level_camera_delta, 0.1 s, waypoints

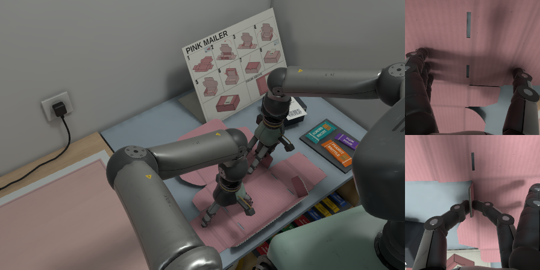R 207 995 824, -1 100 3, -79 0 -61, 0, tips 0 -10 144, 23 90 140, 0 5 146, -23 92 138. L 73 1041 642, -3 100 7, -82 1 -57, 126, tips 0 76 145, 23 -74 146, 0 -75 146, -23 -74 147. Base. Camera 1059, 0 74 67, 100 0 0

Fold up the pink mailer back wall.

R507496493498500497500t500515493i500500500m500476486r500494503 L498514497498499506500t500496502i500520506m500500500 B500500500
